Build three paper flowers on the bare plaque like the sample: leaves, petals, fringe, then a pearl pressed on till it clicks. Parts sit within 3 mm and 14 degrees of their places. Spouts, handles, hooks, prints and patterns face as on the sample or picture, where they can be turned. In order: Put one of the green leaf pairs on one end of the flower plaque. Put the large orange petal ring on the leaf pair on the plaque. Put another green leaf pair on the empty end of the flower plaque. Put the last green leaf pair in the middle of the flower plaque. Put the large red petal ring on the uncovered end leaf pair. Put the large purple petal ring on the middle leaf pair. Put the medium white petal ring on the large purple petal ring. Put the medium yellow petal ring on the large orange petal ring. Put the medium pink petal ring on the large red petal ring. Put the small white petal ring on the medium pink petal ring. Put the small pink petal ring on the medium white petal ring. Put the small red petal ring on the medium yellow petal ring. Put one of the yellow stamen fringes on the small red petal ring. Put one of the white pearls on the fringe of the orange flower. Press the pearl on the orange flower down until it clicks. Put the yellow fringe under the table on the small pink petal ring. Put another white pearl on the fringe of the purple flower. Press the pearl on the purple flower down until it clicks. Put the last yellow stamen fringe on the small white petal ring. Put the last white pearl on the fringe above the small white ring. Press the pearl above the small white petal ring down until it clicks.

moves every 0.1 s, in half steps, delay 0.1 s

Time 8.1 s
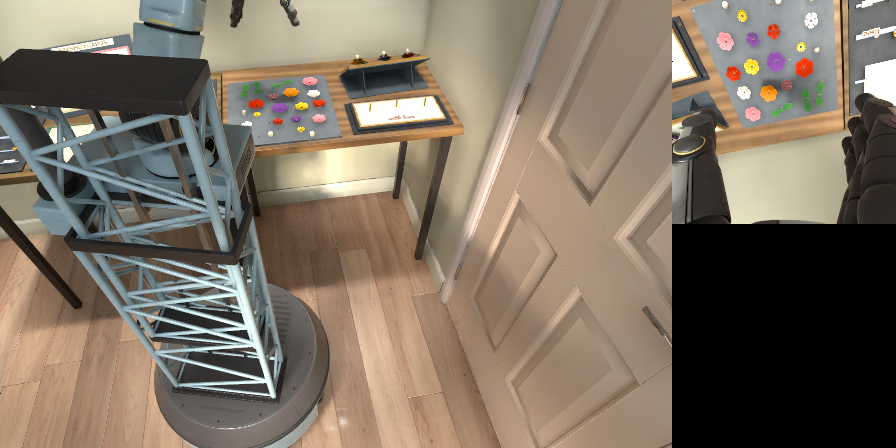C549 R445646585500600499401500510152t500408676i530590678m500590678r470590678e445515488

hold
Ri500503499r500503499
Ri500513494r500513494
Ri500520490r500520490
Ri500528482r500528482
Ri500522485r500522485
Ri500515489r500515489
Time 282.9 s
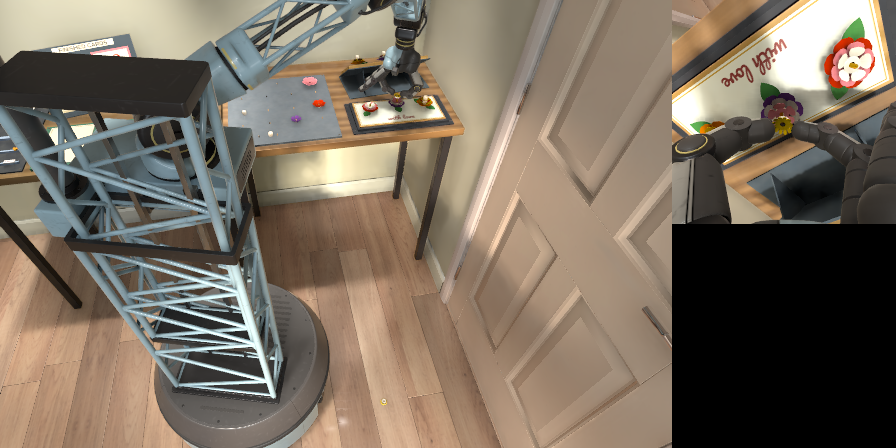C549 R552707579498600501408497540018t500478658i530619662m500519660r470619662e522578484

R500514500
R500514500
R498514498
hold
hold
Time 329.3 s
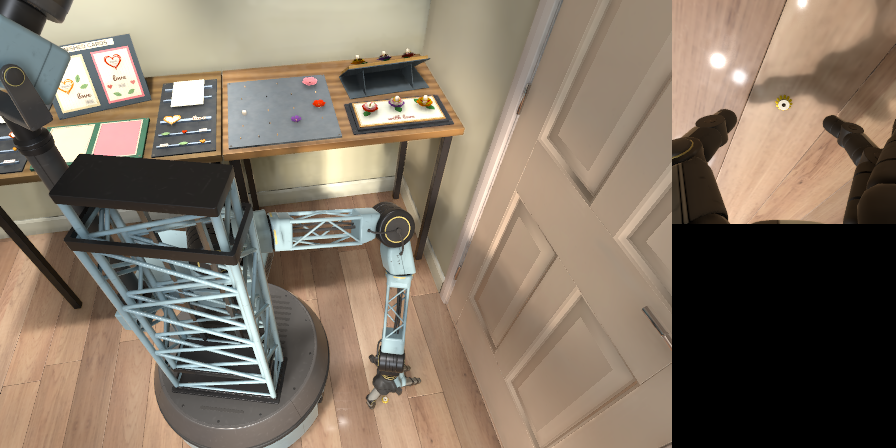C549 R547907397503600495584500554102t500432676i530624657m500557678r470625657e540739459

R498502500494510497500t500509500m500488500
R500502502494510495500t500510500m500488500
R500502502493512495500t500510500m500488500
R500502502493514495500t500509500m500488500
R500502502492514497500t500509500m500488500
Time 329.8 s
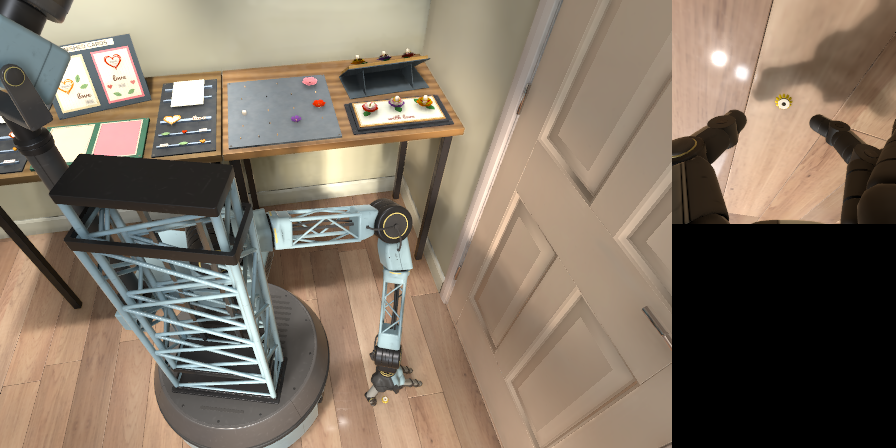C549 R547908397506599490589499546076t500443676i530624657m500542678r470625657e539740464

R500502502492512497500t500510500m500488500
R502502502493512495500t500511500m500495500
R500502502493514495500t500512500m500495500
R500502502492514497500t500512500
R500502502490514497500t500512500e494500513
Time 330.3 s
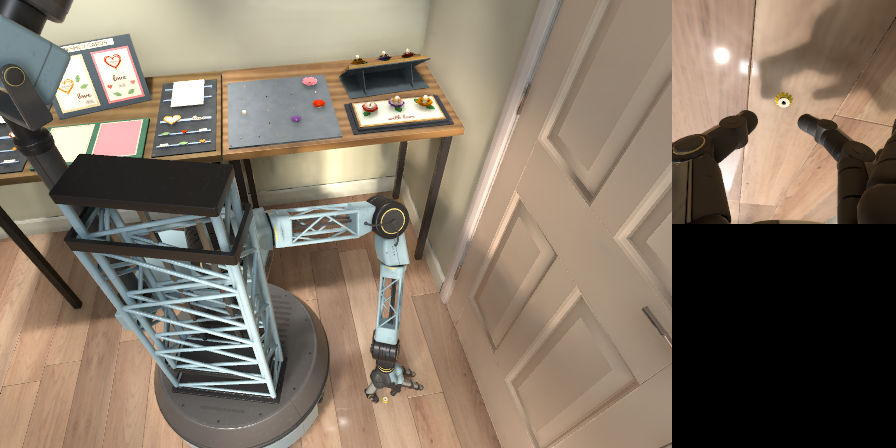C549 R547909397508598481594499533046t500458676i530624657m500527678r470625657e537742469

R500502502490514497500t500512500
R500502502492514497500t500503499m500494498r500499501e500496502
R500504502492512499500t500510497i500495504m500481494r500496503
R500502502492512499500t500502500i500501500m500501500r500500499
R500502502490514497500t500502500i500501499m500501501r500501499
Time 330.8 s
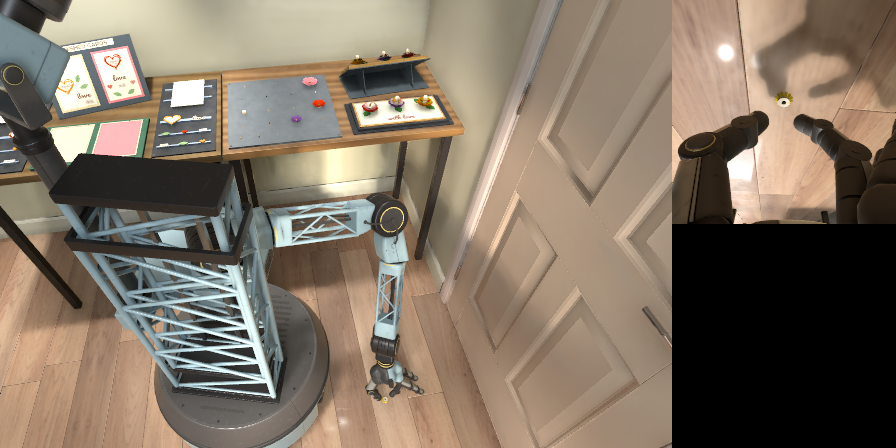C549 R547909397507596474598499522029t500470676i530624657m500522677r470624657e537741470

R502502500490514497500t500501501m500510503
R502502502492512499500t500501501
R500502502492512499500
R500502502492512499500
R500502502492512499500
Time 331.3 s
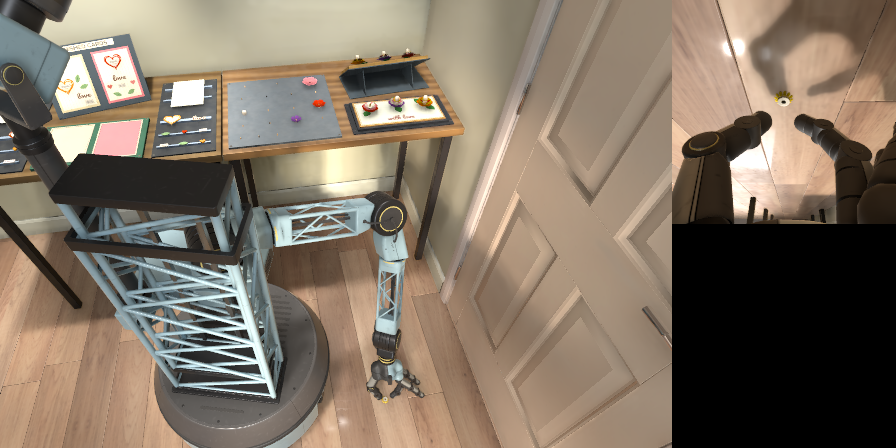C549 R547910397505594465600499510026t500473675i530624657m500523678r470625657e536742472

R502502500494512499500
R502502502494510499500
R500502500494510499500
R500502500494510501500
R500502500494508501500
